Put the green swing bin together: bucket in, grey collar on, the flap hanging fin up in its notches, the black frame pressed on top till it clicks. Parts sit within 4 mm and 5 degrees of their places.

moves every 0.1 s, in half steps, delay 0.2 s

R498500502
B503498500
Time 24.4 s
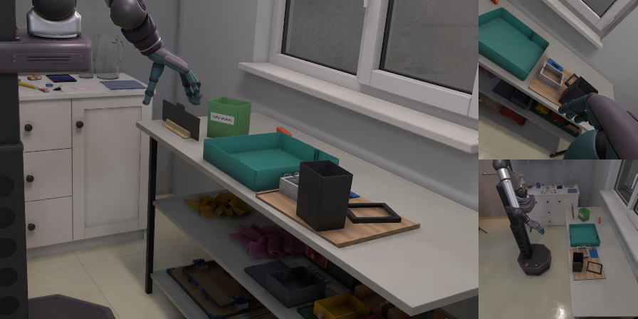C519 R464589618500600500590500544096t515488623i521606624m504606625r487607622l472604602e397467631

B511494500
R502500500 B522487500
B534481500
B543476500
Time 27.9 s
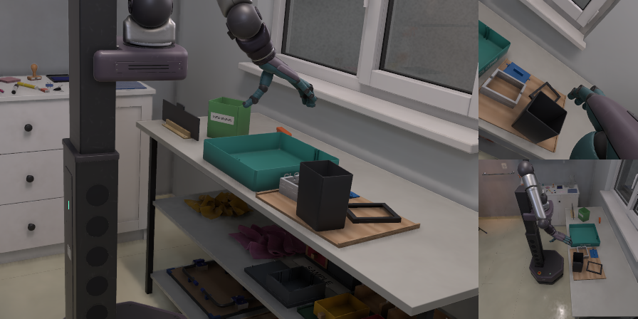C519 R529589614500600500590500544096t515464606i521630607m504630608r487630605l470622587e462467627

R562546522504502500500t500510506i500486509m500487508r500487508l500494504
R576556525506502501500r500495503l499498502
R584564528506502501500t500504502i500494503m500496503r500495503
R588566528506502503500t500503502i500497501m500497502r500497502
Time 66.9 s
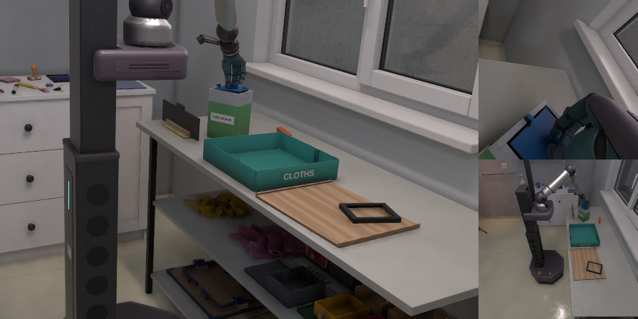C519 R500617815504600500523499597003t515540624i521560625m504555625r488552621l473554609e485494736

R503520494505500509500t499514495m501493497
R505524492507500511500t499511496i500493498m501494497r500499500
R507516495505500510500t500504499i500498499m500498499
R503510494503500506500t500499500i500501500m499501500r500501500l500501500
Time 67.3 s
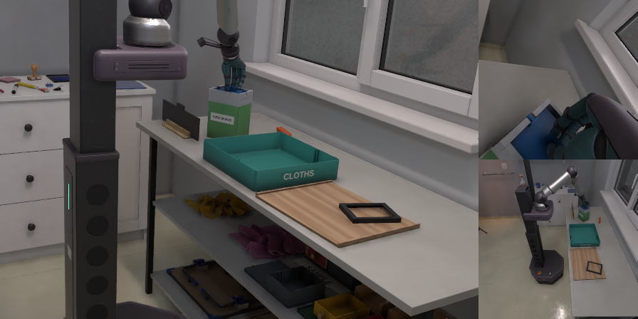C519 R500620815500600502523498597003t515540624i521560625m504555625r488552621l473554609e489497735

R500502498t500497500i500504500m499504500r500504500l500504500
Rt500496500i500505500m500505500r500506500l500506500
Rt500491499i500508500m500509500r500511500l500508500
Rt500490499i500503500r500510500l500508500
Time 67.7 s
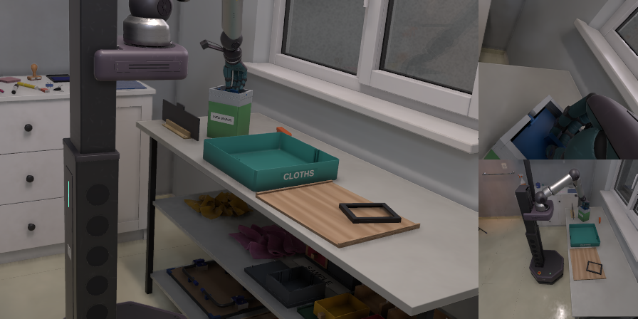C519 R501622815496600504523497597008t515537624i521562625m503557625r488554621l473556609e496500732

Rt499490499i500499500m500507500l500507500
Rt499493500m501504500
R498494496t500500501i500501500m501501500
R498478496t501510499i500499499m500497499
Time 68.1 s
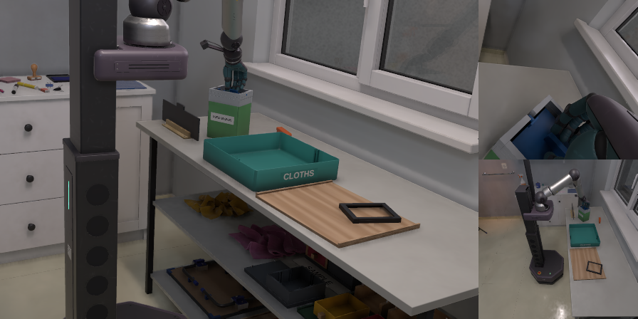C519 R501622815496600504523497597024t515527623i521566625m504566625r488564621l473566609e496501732

R501458494t501513498r500501501l500501500
R508448481500502500500t500496501i500510501m500510501r499513502l498512501
R520448462500506500500t499468502i500533500m500535501r500531500l498527498
R536460433500516500500t499447497i500547495m500547497r500543495l499541489
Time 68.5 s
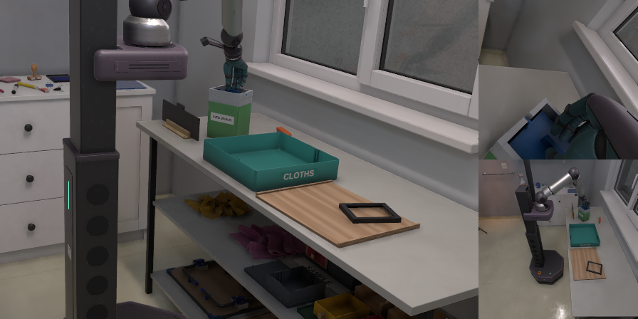C519 R501618815497600504523497597015t516535623i521565624m504564624r488566622l473567609e495498731

R550472410502528500500t500456494i500538493r501535495l499530489e530464434
R560486391502538500500i500522493l501520489e541472425
R565496383502542500500t500488494m500509496r500511496l501508494e543480424
R567502381500544500500t500494497l501505496e538484429
